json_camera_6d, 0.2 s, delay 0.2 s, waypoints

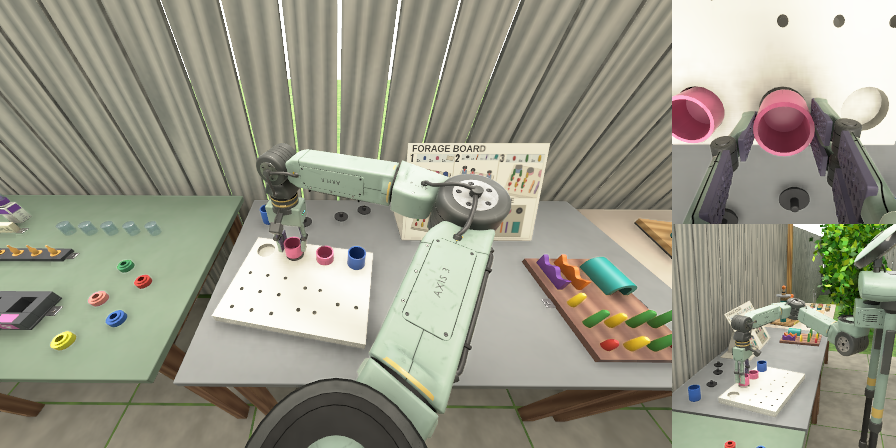R -121 56 653, 0 74 67, -98 -12 13, 48. Base. Head 0 42. Camera 553, 0 -74 -67
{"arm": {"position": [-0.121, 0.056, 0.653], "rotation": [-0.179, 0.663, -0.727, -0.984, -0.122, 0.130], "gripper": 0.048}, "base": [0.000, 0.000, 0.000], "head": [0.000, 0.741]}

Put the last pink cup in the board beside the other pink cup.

{"arm": {"position": [-0.119, 0.068, 0.663], "rotation": [-0.170, 0.665, -0.727, -0.985, -0.115, 0.126], "gripper": 0.039}, "base": [0.000, 0.000, 0.000], "head": [0.002, 0.741]}
